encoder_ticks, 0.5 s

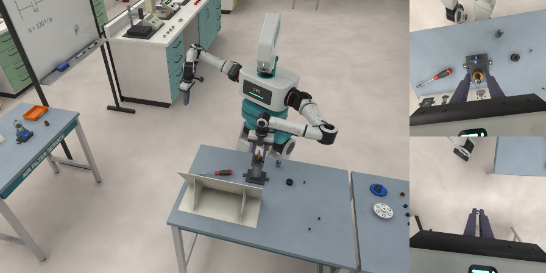R joints 142 71 -124 118 -77 100 -71, 374 -373 260, 5 -13 -99, 92 39 0, 9. L joints 97 55 -90 122 -83 93 -84, 376 214 173, 0 0 -100, -48 88 0, 44. Torso joints 365. Base. Camera 1392 861 1348, -52 -55 -65, -71 71 -3
3660,2856,637,3386,1174,3182,1238,9,3157,2674,1025,3440,1103,3104,1096,44,365,0,0,2048

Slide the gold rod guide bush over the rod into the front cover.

3660,2855,637,3386,1175,3182,1239,0,3257,2674,1066,3409,1213,3183,1101,44,365,0,0,2048
